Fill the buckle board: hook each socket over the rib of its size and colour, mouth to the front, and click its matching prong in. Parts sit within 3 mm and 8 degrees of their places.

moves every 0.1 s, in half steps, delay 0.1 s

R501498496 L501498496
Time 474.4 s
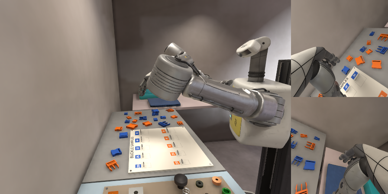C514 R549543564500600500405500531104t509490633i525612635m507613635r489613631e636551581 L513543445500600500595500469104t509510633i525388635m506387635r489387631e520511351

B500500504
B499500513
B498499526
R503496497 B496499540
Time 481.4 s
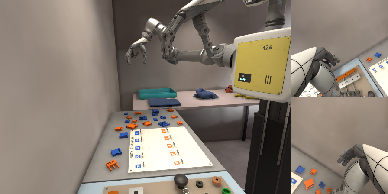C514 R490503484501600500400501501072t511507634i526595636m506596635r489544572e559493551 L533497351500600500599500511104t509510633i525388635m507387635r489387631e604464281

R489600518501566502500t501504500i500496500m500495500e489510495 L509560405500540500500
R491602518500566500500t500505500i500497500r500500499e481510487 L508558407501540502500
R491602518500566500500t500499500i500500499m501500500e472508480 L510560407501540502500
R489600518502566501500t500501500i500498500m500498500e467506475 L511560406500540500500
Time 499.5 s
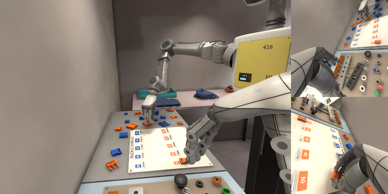C514 R510585454500600501451500413022t515530634i526568636m507569635r489546561e546479538 L537539296500600500574500433104t509510633i525388635m506387635r489387631e641485265

R574498393500474500500t502526492m499489496
R573498395498474499500t502526492e443512421
R571498395498474499500t502526491e443512412
R573498395498474499500t502526491e445514403
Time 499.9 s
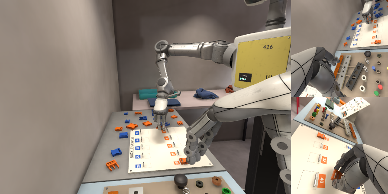C514 R525585431500600501468500405022t515530634i526568636m507569635r489546561e535481524 L537539296500600500574500433104t509510633i525388635m506387635r489387631e641485265

R573500395500474500500t502526491e449518395
R573504397500474500500t502526491e455520389
R573514397498474499500t502526491e462526380
R571524397498474499500t502525491e468534378
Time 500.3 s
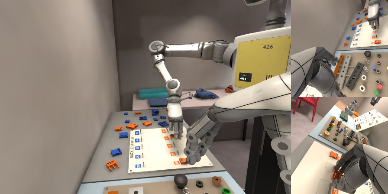C514 R540586408500600501487501401022t515530634i526568636m507569635r489546561e524485502 L537539296500600500574500433104t509510633i525388635m506387635r489387631e641485265

R564532407498478499500t502525491
R553532425498482499500t502525491
R536526452498488499500t502525491
R521518477498494499500t502525492
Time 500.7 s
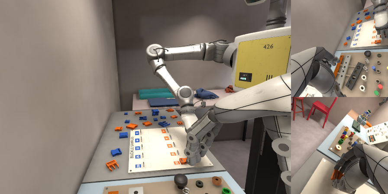C514 R554592387500600501504501400022t515530634i526568636m507569635r489546561e519493477 L537539295500600500574500433104t509510633i525388635m506387635r489387631e641484265

R508508494t502525492
Rt502525492
Rt502525492
Rt502525492
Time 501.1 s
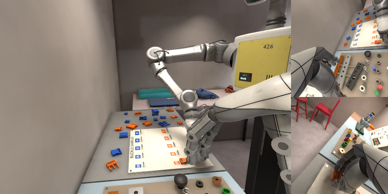C514 R556595384501600500507500400022t515530634i526568636m507569635r489546561e519496473 L537539296500600500574500433104t509510633i525388635m506387635r489387631e641484265

Rt502525491
R501500502499498502500t502526491
R501504504500502500500t502525491
R498514506501506498500t502525492
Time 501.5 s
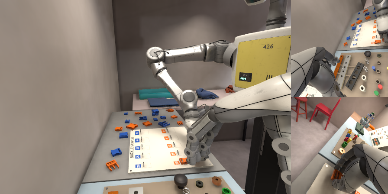C514 R556595384500600500507500400022t515530634i526568636m507569635r489546561e519496473 L537539295500600500575500433104t509510633i525388635m506387635r489387631e641484265

R495518505499506498500t502525492
R497516503498504499500t502525492
R496510501t502525492
R492506500t502525492
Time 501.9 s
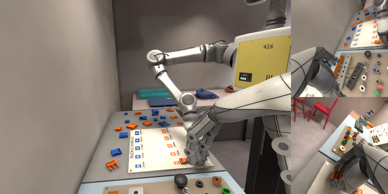C514 R555598384501600500504500400022t515530634i526568636m507569635r489546561e519501475 L537539295500600500574500433104t509510633i525388635m506387635r489387631e641484265

R485502500t502525492
R481498501t502525492
R479498501t502526491
R479498501t502526491
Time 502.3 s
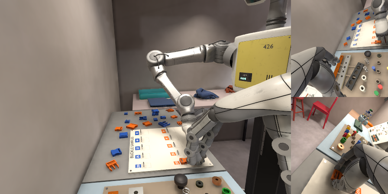C514 R552599383501600500504500400022t515530634i526568636m507569635r489546561e519500476 L537539295500600500574500433104t509510633i525388635m506387635r489387631e641484265

R485498500t502525492
R493498502t502525492
Rt502525492
Rt502525492
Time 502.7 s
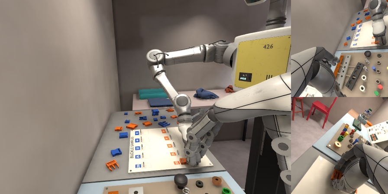C514 R549599383501600500504500400022t515530634i526568636m507569635r489546561e519499476 L537539295500600500574500433104t509510633i525388635m506387635r489387631e641484265

Rt502525492
Rt502525492
Rt502525492
R501500504t502525492
Rt502525492
Rt502525492
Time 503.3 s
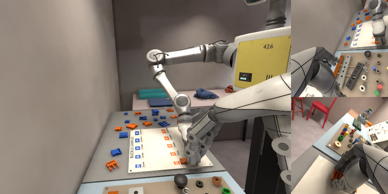C514 R549599384501600500504500400022t515530634i526568636m507569635r489546561e519499476 L537539295500600500574500433104t509510633i525388635m506387635r489387631e641484265

Rt502525492
Rt502525492
Rt502530489i497484494m499486494
R493500502t504542481i496478491m498480490
R485500502t505543480i496477491
R483500502t505544479i496476490m499479490
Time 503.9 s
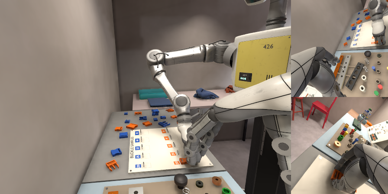C514 R548599384501600500504499400022t515530634i526568635m506569635r489546561e519499476 L537539295500600500574500433104t509510633i525388635m506387635r489387631e641484265

R481502501t505544479
R479502501t505544479
R483502502t505544479
R491500502t506544479
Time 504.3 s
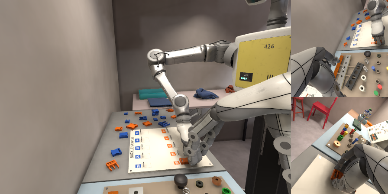C514 R548599384502600500504499400021t515531634i526568636m506569635r489546561e519499476 L538538295500600500575500433104t509510633i525388635m506387635r489387631e641485265

R499500502t506544479
R506500502t506544479e499496487
R512498503t506544479e499494487
Rt506544479e500498494
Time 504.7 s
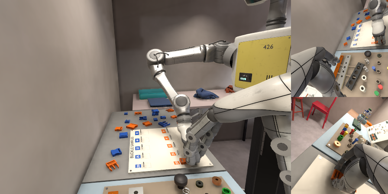C514 R548599384501600499503499400021t515531634i525568636m505569635r489546561e519499476 L537539295500600500574500433104t509510633i525388635m506387635r489387631e641485265

Rt506544479
Rt506544479
Rt506544479
Rt504535486i497481493m500484493
R503498503t501512497i499494498m500494498
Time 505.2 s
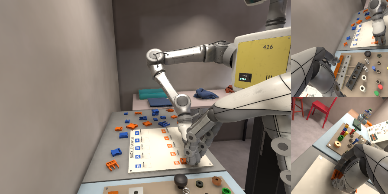C514 R549599384501600500504500400022t515531634i525568636m505569635r489546561e519498475 L537539295500600500574500433104t509510633i525388635m506387635r489387631e641485265

R499500502t500499500i501500500m500501500
Ri500501500
hold
Rt500500499i500501500m500501500
R501498502t500498500i500503500m500503500
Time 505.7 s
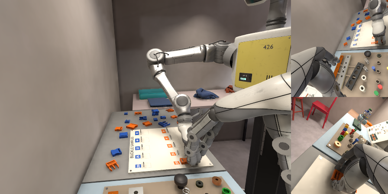C514 R549599384501600500504500400026t515528634i525570636m505570635r489546561e519498475 L538539295500600500575500433104t509510633i525388635m506387635r489387631e641485265

R501494502t499495500i500508500m500507500r500499503
R501490502t499493500i500512499m501509500r500498506
R501486502t499492500i500511500m501510500r500497507
R501480502t499491500i500509500m501510500r500499506
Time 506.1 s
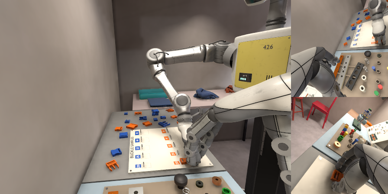C514 R548598384501600500503500400038t514523634i525578635m506577635r489545564e519498475 L537539295500600500574500433104t509510633i525388635m506387635r489387631e641485265

R498470506500502500500t498491500i500509500m501511500r500499504
R493462511500506500500t498490500i500509500m500511500r500500503
R480460530500518500500t498490500i500510500m500511500
R463462552500534500500t499491500i500509500m500508500
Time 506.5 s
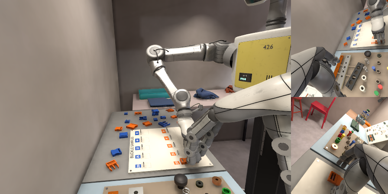C514 R548593385501600500501500400063t512512634i525590635m507591635r489543570e519492477 L537539295500600500574500433104t509510633i525388635m506387635r489387631e641485265

R444472578500550500500
R429482595500560500500
R425492602500564500500e526502604
R423498602502566501500e527502592
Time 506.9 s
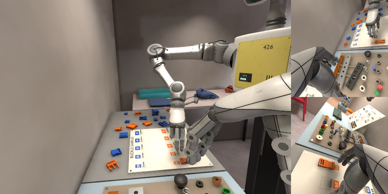C514 R536586399501600499468500405080t511503634i525599635m507599635r489544571e522490497 L537539296500600500574500433104t509510633i525388635m506387635r489387631e641485265

R423502604502568501500e532504583
R423500604501568502500e531500568
R423502604501568502500e530500558
R421498601502566501500e528494551
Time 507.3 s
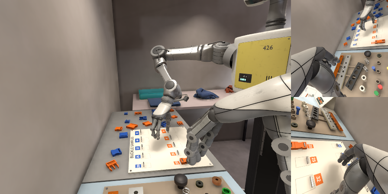C514 R520586421501600499426500432080t511503634i525599635m507599635r489544571e529491515 L537539295500600500575500433104t509510633i525388635m506387635r489387631e641485265

R423502604502568501500e524494542
R421500603501568502500e520490534
R421502603502568501500e515494521
R421506603502568501500e510496515
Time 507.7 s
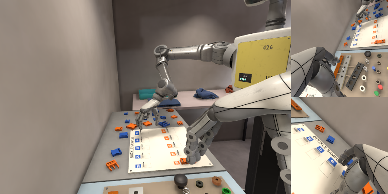C514 R503586443500600499403500476080t511503634i525599635m507599635r489544571e535489526 L537538296500600500575500433104t509510633i525388635m506387635r489387631e641485265

R421512601504568501500e503502505
R424520600504566501500e497510495
R430528591502560501500e494516492
R441528575501550502500e490518489
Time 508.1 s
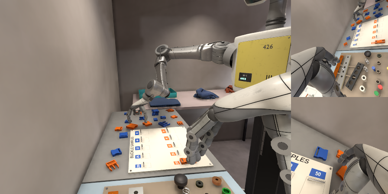C514 R486589465501600500403501525080t511503634i525599635m507599635r489544571e537489529 L537539296500600500574500433104t509510633i525388635m506387635r489387631e641485265

R461524552501534502500e490518485
R481516526501518502500
R495510509502508501500
R499502502
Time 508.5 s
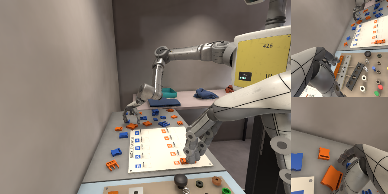C514 R477594477500600499413501550080t511503634i525599635m507599635r489544571e536491527 L537538296500600500575500433104t509510633i525388635m506387635r489387631e641484265

hold
hold
hold
hold
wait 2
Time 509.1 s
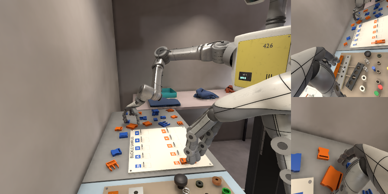C514 R477595477500600500414500551080t511503634i525599635m507599635r489544571e536492527 L537539296500600500574500433104t509510633i525388635m506387635r489387631e641484265

hold
R501510498t501503500i500496500m500497500
R502520499499500502500t501505500i500495500m500495500
R502522501t501505500i500495500m500495500
R502520501t501505500i500495500m500495500
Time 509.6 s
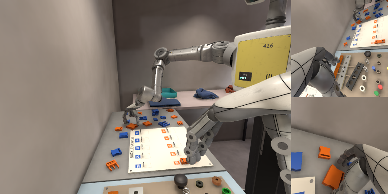C514 R477597477500600500414500551072t511507634i525595635m507595635r489544571e535493526 L537539296500600500574500433104t509510633i525388635m506387635r489387631e641484265

R502514501t501504500i500495500m500495500
R502510501t501504500i500495500m500495500
Rt501504500i500495500m500495500
Rt501505500i500495500m500495500
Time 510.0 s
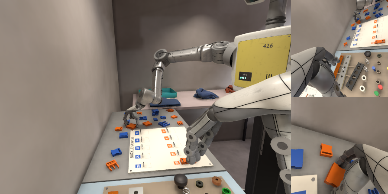C514 R477601477500600500414500551061t512512634i525589635m507589635r489544571e535496526 L537539296500600500574500433104t509510633i525388635m506387635r489387631e641484265

Ri500495500m500495500
Rt500499500i500495500m500495500
Rt500502500i500499500m500499500
Rt501508500i500499500m500499500r500500499
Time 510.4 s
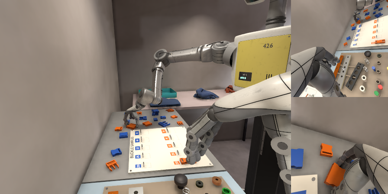C514 R477601477500600500414500551055t512512634i525584636m507584636r489544571e535496526 L537539296500600500574500433104t509510633i525388635m506387635r489387631e641484265

Rt501513499i500498500m500498499r500500497
Rt501513499i500495500m500495499
R502490501t501512499i499493499m500493498r500500497
R502480501t500511499i499492499m500492499r500500497
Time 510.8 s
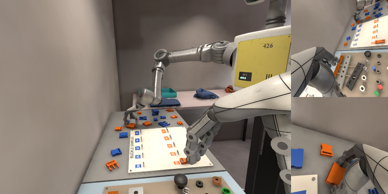C514 R477601477500600500414500551052t513517634i526585636m507585635r489544568e535496526 L537539296500600500574500433104t509510633i525388635m506387635r489387631e641484265

R504466501500498500500t500511499r500500497
R509458498500494500500t500512499r500500497
R522454494500478500500t500512498r500501497e515468521
R539458487500460500500t500512498r500501497e523462531
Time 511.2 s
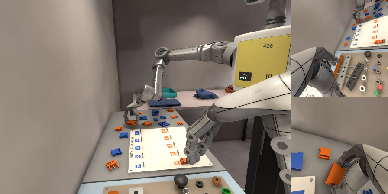C514 R478593476500600500412500547051t513516634i525583635m507583636r489544564e536493528 L537539296500600500574500433104t509510633i525388635m506387635r489387631e641484265

R557470482500444500500t500512498r500501497
R570482479498430499500t500512498r500501498
R577492477499424498500t500512499i500494499
R579498475499422498500t500512499r500502499e539488539
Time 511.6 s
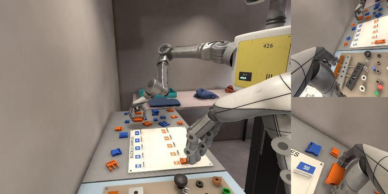C514 R490588472499600500400499505051t513517634i525583635m507583636r489545561e543486536 L537539296500600500574500433104t509510633i525388635m506387635r489387631e641484265

R579500475498422499500t500512499e535488532
R579500475498420499500t500512499e532486529
R579500475499420498500t500512499
R579502475499422498500t500512499
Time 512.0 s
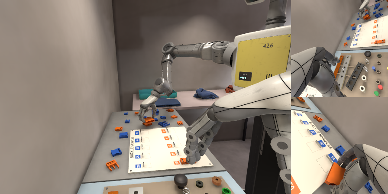C514 R507588466499600500414500449051t513516634i525583635m507583636r489547560e551483544 L537539296500600500575500433104t509510633i525388635m506387635r489387631e641484265

R577502475499422498500t500512499
R577504475499422498500t500512499
R577510475499422498500t500512498m499495498
R577520477501422498500t500512498
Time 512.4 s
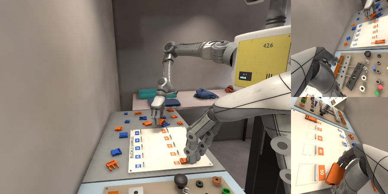C514 R523588460500600500455500411051t513516634i525583635m507583636r489547560e554481546 L537539296500600500574500433104t509510633i525388635m506387635r489387631e641484265

R570524479501430498500t500512499
R559526481499440498500t500512499
R540522488499460498500t500512499m500495499
R520516495501478498500t500512498
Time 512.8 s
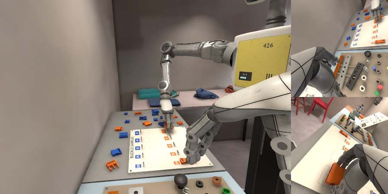C514 R536594456500600500502500400051t513516634i525583635m507583635r489547560e548482541 L537539296500600500574500433104t509510633i525388635m506387635r489387631e641484265

R509508498t500512498
R504502499500498500500t500512498
Rt500512499
Rt500512499
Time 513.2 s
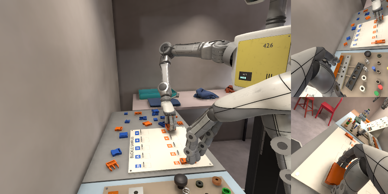C514 R538595455500600500508500400051t513517634i525583635m507583635r489547560e546483539 L537539296500600500574500433104t509510633i525388635m506387635r489387631e641484265

Rt500512499
R501504502497502495500t500512499
R501510502496504493500t500512498
R501512502t500512498
R502510501t500512498
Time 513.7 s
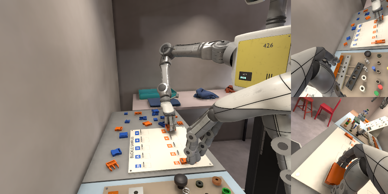C514 R538596455503600499506498400051t513516634i525583635m507583635r489547560e547485540 L537539296500600500575500433104t509510633i525388635m506387635r489387631e641484265

R502510501500500500500t500512499
R502510501t500512499
R502506501t500512499
Rt500512499
